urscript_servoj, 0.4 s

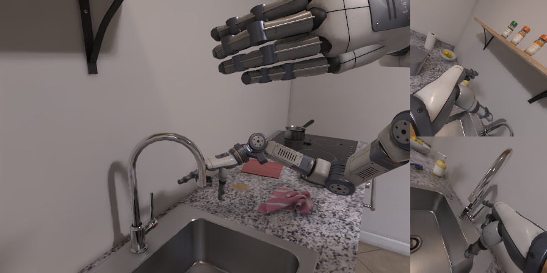R joints -3 41 38 90 70 -58 -31, 452 -478 1067, 42 7 -90, 91 -2 42, 79, tips 15 -12 123, 27 131 110, 5 34 94, -9 31 90, -19 33 83. L joints 101 16 -56 111 38 -94 140, 473 -71 1472, 55 -78 -29, -82 -57 -3, 96, tips 15 12 123, 21 -106 124, 4 -106 125, -13 -107 122, -28 -104 102. Torso joints 714. Camera 596 222 1455, -20 -94 -29, -98 21 -1
servoj([-0.0595, 0.7232, 0.6571, 1.5764, 1.2248, -1.0124, -0.5410]) # right
rq_move(44) # right
set_thumb([0.015, -0.012, 0.123]) # right
set_index([0.027, 0.131, 0.110]) # right
set_middle([0.005, 0.034, 0.094]) # right
set_ring([-0.009, 0.031, 0.090]) # right
set_little([-0.019, 0.033, 0.083]) # right
servoj([1.7706, 0.2859, -0.9824, 1.9305, 0.6667, -1.6454, 2.4356]) # left
rq_move(0) # left
set_thumb([0.015, 0.012, 0.123]) # left
set_index([0.021, -0.106, 0.124]) # left
set_middle([0.004, -0.106, 0.125]) # left
set_ring([-0.013, -0.107, 0.122]) # left
set_little([-0.028, -0.104, 0.102]) # left
set_torso([0.714])

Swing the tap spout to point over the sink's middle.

servoj([-0.1544, 0.6606, 0.7176, 1.8249, 1.0864, -1.0506, -0.2679]) # right
set_index([0.027, 0.134, 0.107]) # right
set_little([-0.017, 0.034, 0.083]) # right
servoj([1.7710, 0.2853, -0.9830, 1.9299, 0.6663, -1.6462, 2.4360]) # left
